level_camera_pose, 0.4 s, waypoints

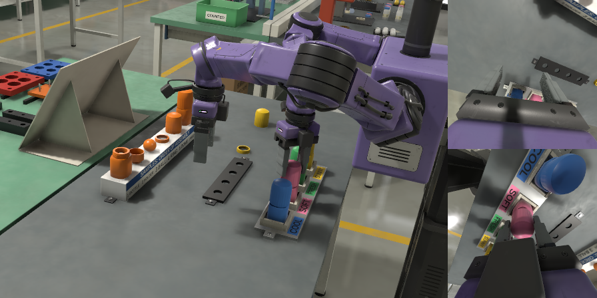R 218 582 1159, 0 100 -1, -90 -1 -43, 46. L 0 510 1082, 0 100 0, 15 0 99, 80. Base. Camera 682, 4 42 90, 100 -9 0
R554645540500600499410499457046 L500628521500600500515500599080 B500500500

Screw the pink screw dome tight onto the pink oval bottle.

R555646540500600500424500565037 L500628520500600500515500599080
